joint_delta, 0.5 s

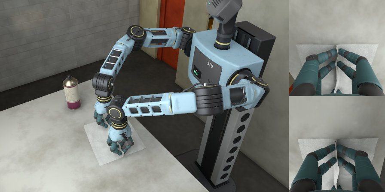R joints 101 10 -113 62 -70 77 45, 567 -57 14, 1 0 -100, -100 -5 -1, 0, tips 19 -9 129, 19 6 128, -19 8 129, -19 -8 129. L joints 111 15 -127 70 -58 69 45, 562 108 14, 0 0 -100, 100 4 0, 0, tips 18 9 129, 19 -6 128, -19 -8 129, -19 8 129. Torso joints 660. Camera 791 780 847, -34 -70 -62, -91 42 3

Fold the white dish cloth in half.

R532511507522497507517500t500506498i500491496m500489495r500512495 L539509505525492506516501t500493498i500509496m500513495r500488495
